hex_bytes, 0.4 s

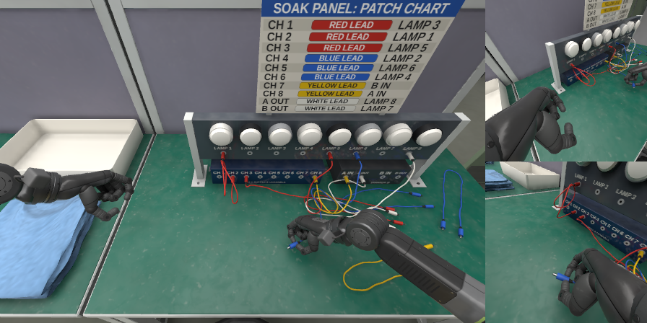R 152 642 265, -33 91 -26, -44 9 89, 0, tips 18 35 106, 19 56 107, 6 44 64, -10 41 57, -21 40 52. L -277 458 280, 46 86 -20, -31 -6 -95, 13, tips 18 -27 107, 17 -67 108, 7 -44 74, -10 -40 66, -21 -39 59. Base. Head 0 47. Camera 1485, 0 73 68, 100 0 0

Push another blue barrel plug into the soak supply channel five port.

8529416C18378EED12FFF8088597BE8107B37C880080D7FA80281A7F07FA80E7F7800800800800800800DC8800800800800800800800800800800800800800800800800800800800800
